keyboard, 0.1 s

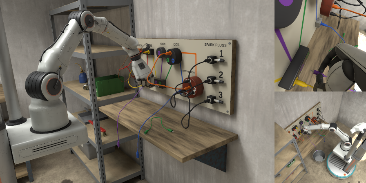R 45 386 1563, 7 87 50, 44 42 -79, 0, tips 25 52 154, 26 78 156, 9 64 88, -15 62 79, -32 60 71. Base. Camera 1315, -2 26 97, 100 7 0

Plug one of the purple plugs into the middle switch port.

> d4 r1 w3 thumb 0 3 -2 index 0 -2 -2
